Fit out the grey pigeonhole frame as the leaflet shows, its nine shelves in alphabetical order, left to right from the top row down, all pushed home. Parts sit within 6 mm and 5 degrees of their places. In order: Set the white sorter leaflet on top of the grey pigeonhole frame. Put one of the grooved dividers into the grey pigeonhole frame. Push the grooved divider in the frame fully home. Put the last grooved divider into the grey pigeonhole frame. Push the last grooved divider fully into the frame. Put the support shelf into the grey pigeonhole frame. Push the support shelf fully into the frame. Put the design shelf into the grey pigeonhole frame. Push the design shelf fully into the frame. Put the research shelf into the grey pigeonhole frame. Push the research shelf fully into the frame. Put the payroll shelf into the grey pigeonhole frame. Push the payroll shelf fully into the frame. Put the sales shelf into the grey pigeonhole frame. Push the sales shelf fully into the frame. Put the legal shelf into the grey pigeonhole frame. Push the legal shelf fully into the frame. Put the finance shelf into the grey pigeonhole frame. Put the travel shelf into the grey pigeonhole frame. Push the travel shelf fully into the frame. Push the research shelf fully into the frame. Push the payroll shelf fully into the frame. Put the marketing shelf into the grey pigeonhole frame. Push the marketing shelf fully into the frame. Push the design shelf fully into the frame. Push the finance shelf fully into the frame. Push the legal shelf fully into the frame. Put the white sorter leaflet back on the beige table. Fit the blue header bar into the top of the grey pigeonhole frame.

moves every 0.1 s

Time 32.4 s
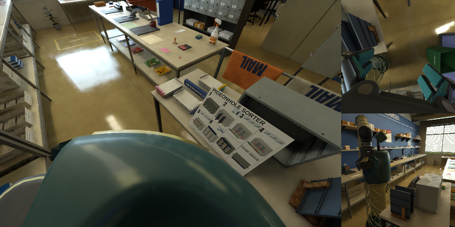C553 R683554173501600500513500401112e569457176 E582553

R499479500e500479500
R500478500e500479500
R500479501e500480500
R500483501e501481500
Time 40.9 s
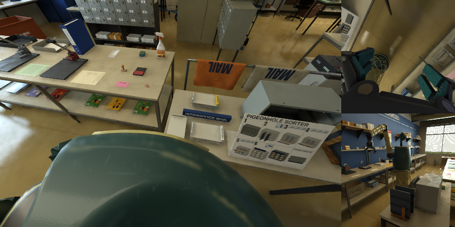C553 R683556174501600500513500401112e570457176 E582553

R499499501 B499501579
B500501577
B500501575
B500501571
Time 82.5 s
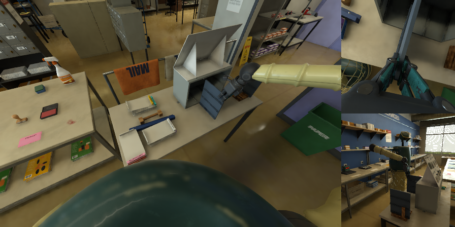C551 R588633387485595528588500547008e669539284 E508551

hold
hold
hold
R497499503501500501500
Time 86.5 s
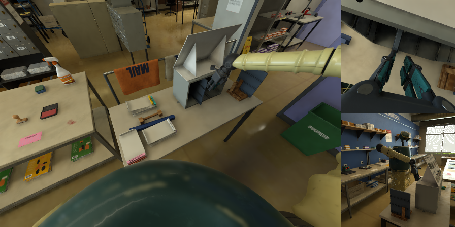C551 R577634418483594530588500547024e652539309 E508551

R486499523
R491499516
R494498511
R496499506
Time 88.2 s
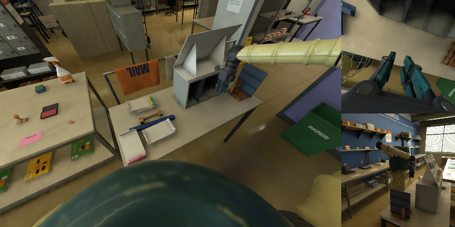C551 R586628401499600502588500547024e651531306 E508551

hold
hold
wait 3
R500500500
R500500500
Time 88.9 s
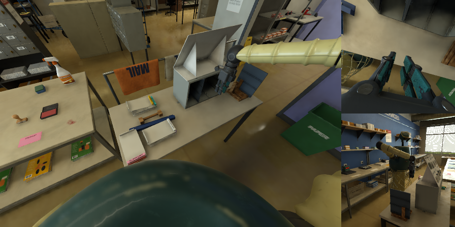C551 R586628400499600501588500547024e651531306 E508551

hold
hold
B503500500
B511500500
B518500500
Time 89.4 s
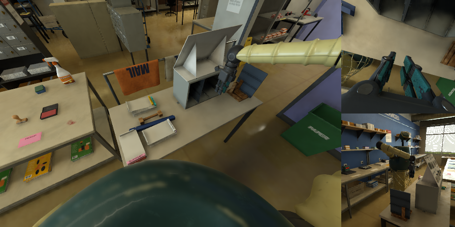C551 R586628401499600501588500547024e651531308 E508551

B516500500
hold
hold
hold
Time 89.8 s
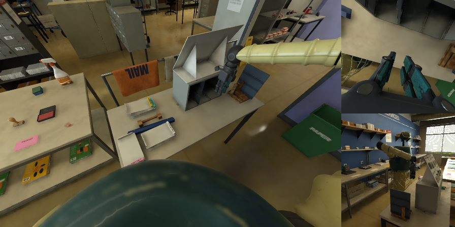C552 R586629400499600500588500547024e650531305 E508551

hold
hold
hold
hold
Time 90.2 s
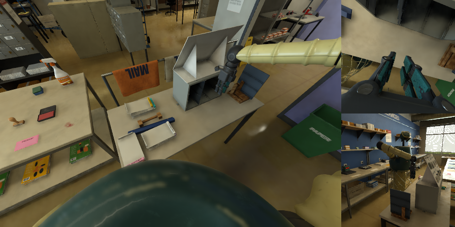C552 R586628400499600501588500547024e650531305 E508551

hold
hold
hold
R511499505501500500512
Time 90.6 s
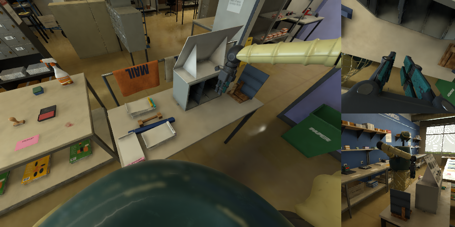C551 R586628400499600501588500547024e651531306 E508551

R524496508502500501500
R535494512503500502500e514508487
R542495516503500502500e516511486
R546495518503500502500e515510486
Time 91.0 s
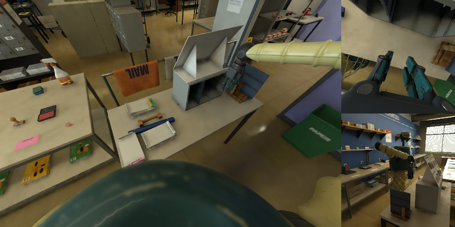C551 R601626406497600505588500547036e656534301 E508551

R546494518504500502500e513509487
R546493517504500501500e512509488
R546492517504500501500e510509490
R546492517504500501500e509508491
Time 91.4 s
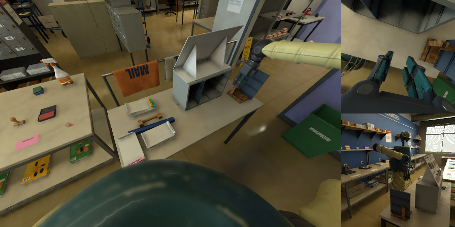C551 R622623414494599510588500547036e661538296 E508551

R546492517504500502500e508509493
R547491517504500502500e506508495
R547491517504501501500e504508497
R545490517504501501500e503509499
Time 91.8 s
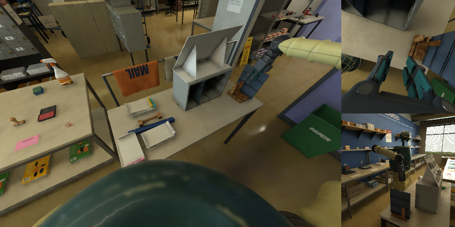C551 R640620420491599515588501547036e663542294 E508551

R545490516504500501500
R546490516504500501500
R546489516504500501500
R545490516504500501500
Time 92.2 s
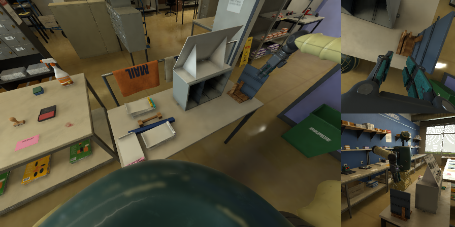C551 R661616427489597520588501547036e663546296 E508551

R545490516504500501500e495512512
R544492517504500501500e492514515
R541496516504501501500e490514519
R529503515503501501500
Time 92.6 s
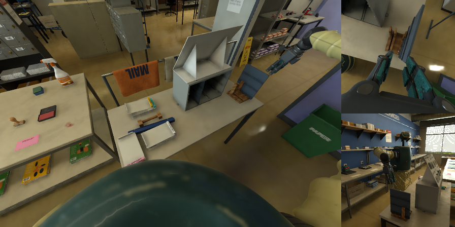C551 R683612435485595526588501547036e659551304 E508551

R516509511502500500500
R505510507
R500508504
R497505502
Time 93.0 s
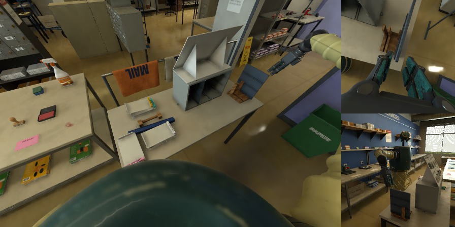C551 R688616438485595528588500547036e656556309 E508551

R497503501
hold
hold
hold
hold
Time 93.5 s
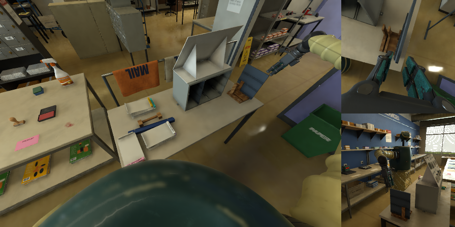C551 R688617439485595528588500547036e656556309 E508551

hold
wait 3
R497508502
R496517505500500500494
R496520506
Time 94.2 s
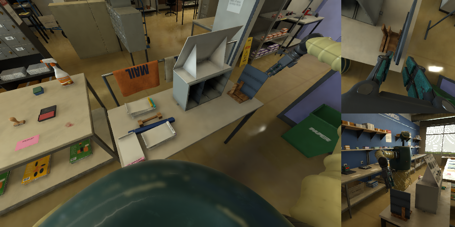C551 R687621440485595528588500547035e656558310 E508551

R496518506
R497517504
R497516504
R496516505
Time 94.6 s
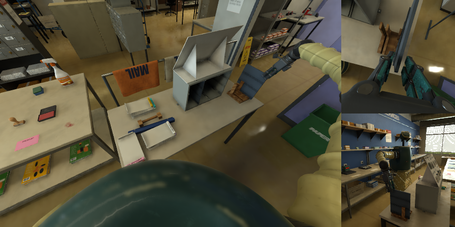C551 R686629442485595528588500547030e654562313 E508551

R496514505
R498507502
R499502500
hold
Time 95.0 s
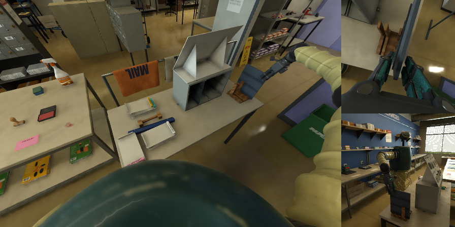C551 R685633443485595528588500547030e652564315 E508551

R499499499500500500470
R499499500
hold
hold
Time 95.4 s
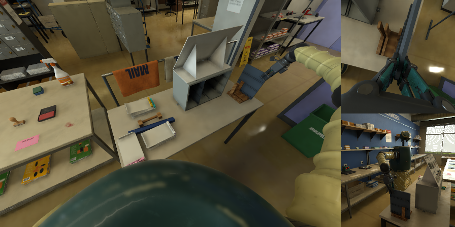C551 R685633443485595528588500547008e652564315 E508551

hold
hold
R499486499e502496495
R499472499
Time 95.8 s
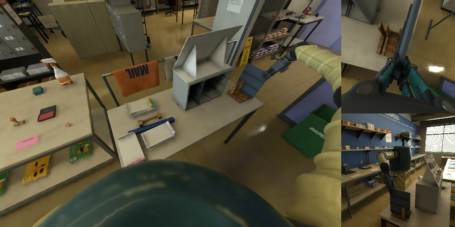C552 R685630443486595527588500547008e652564314 E508551

R499460500501500500500
R498453500
R498451499
R499453499
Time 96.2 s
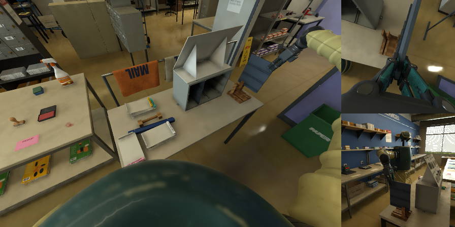C551 R685613443486595527588500547008e652555314 E508551

R497459498e500485496
R492466495
R482476485
R471485474
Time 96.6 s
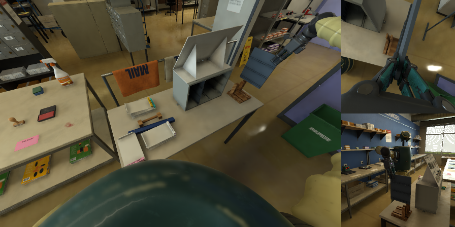C552 R682599440486595527588499547008e654547308 E508551

R464494466
R461500463
R460507464e525497459
R459511466e521502463
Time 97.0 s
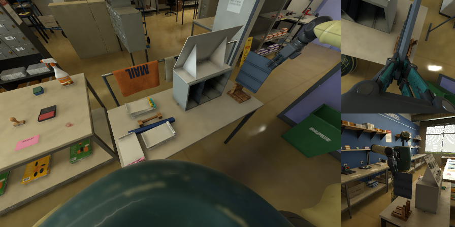C551 R663600424487595528588498547008e666541289 E508551

R460514466e518503467
R461515466
R462518466
R462521467
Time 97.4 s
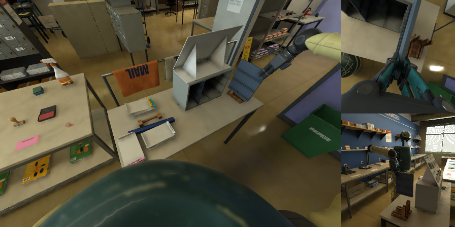C551 R649607411487595528588499547008e673542276 E508551

R463524469
R464526470e510511481
R465529472500500502500
R466531475
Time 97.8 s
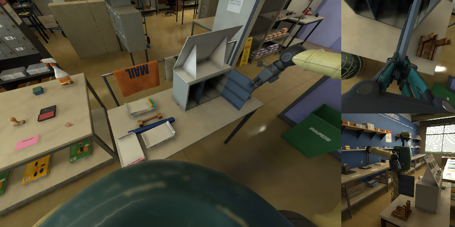C551 R632620397486595528589499547008e677545268 E508551

R466532480
R468531487
R474522498e497504511
R481513508
